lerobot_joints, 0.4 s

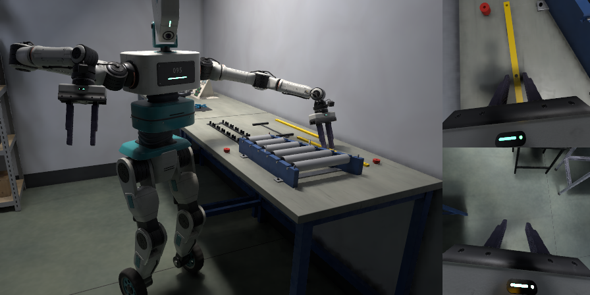R joints 51 112 -41 125 -94 80 55, 346 -526 217, 31 -29 -91, -57 -82 7, 52. L joints 67 58 -70 48 -86 62 -34, 605 540 16, 38 -13 -92, -32 -95 0, 36. Torso joints 385. Base. Camera 1301 -924 523, -66 68 -32, 72 70 1
{"right_j1.pos": 50.8, "right_j2.pos": 112.2, "right_j3.pos": -40.8, "right_j4.pos": 125.3, "right_j5.pos": -94.2, "right_j6.pos": 80.5, "right_j7.pos": 54.8, "right_grip.pos": 41, "left_j1.pos": 67.3, "left_j2.pos": 57.8, "left_j3.pos": -69.8, "left_j4.pos": 47.7, "left_j5.pos": -86.1, "left_j6.pos": 62.4, "left_j7.pos": -34.4, "left_grip.pos": 28, "t1.pos": 384.7, "forward.pos": 0.0, "left.pos": 0.0, "turn_left.pos": 0.0}

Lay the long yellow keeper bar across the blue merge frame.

{"right_j1.pos": 50.8, "right_j2.pos": 112.2, "right_j3.pos": -40.8, "right_j4.pos": 125.3, "right_j5.pos": -94.2, "right_j6.pos": 80.5, "right_j7.pos": 54.8, "right_grip.pos": 41, "left_j1.pos": 67.2, "left_j2.pos": 57.8, "left_j3.pos": -69.8, "left_j4.pos": 47.6, "left_j5.pos": -86.1, "left_j6.pos": 62.3, "left_j7.pos": -34.4, "left_grip.pos": 6, "t1.pos": 384.7, "forward.pos": 0.0, "left.pos": 0.0, "turn_left.pos": 0.0}
